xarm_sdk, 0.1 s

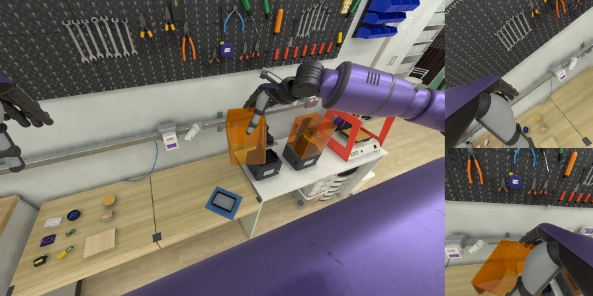R 739 -412 1310, 20 42 -89, 90 -44 0, 168, tips 24 -25 213, 37 186 217, 7 185 219, -21 186 212, -48 188 176. L 658 341 1466, 0 0 -100, -100 0 0, 168, tips 26 19 216, 37 -182 218, 7 -183 219, -22 -184 213, -49 -181 180. Camera 113 -30 1788, 67 -26 -69, -36 -93 1
right.set_servo_cartesian([738.7, -411.6, 1309.6, -179.8, -27.6, 63.6])
right.set_gripper_position(850)
right.move_thumb(23.9, -24.7, 212.7)
right.move_index(37.1, 186.3, 216.9)
right.move_middle(6.5, 184.6, 218.6)
right.move_ring(-21.3, 185.8, 211.6)
right.move_little(-48.2, 187.6, 175.5)
left.set_servo_cartesian([657.6, 340.9, 1465.8, 179.9, 0.0, -90.0])
left.set_gripper_position(850)
left.move_thumb(26.4, 18.5, 216.2)
left.move_index(36.8, -182.5, 218.3)
left.move_middle(7.0, -183.0, 219.2)
left.move_ring(-21.9, -183.9, 212.8)
left.move_little(-49.0, -180.8, 180.0)

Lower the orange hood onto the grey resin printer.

right.set_servo_cartesian([738.9, -458.7, 1345.6, -180.3, -28.1, 69.9])
right.move_thumb(20.7, -3.8, 216.7)
right.move_index(35.6, 169.5, 221.8)
right.move_middle(9.5, 174.6, 220.6)
right.move_ring(-23.1, 178.8, 213.6)
right.move_little(-46.2, 190.6, 173.5)
left.set_servo_cartesian([657.5, 341.0, 1465.8, 180.0, 0.0, -90.0])
